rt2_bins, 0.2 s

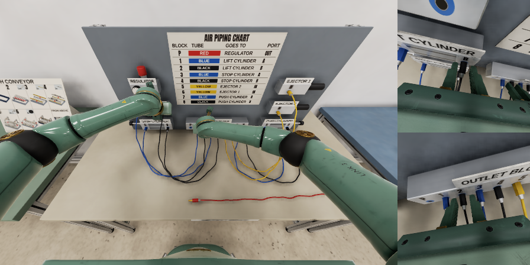R 640 -28 875, 68 1 -74, 1 -100 0, 25. L 641 170 985, 66 2 -75, 1 -100 -2, 25. Base. Head 0 47. Camera 142 0 1386, 68 0 -73, 0 -100 0

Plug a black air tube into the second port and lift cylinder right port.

0 128 128 128 128 128 128 196 128 128 128 128 128 128 196 128 128 128 128 128
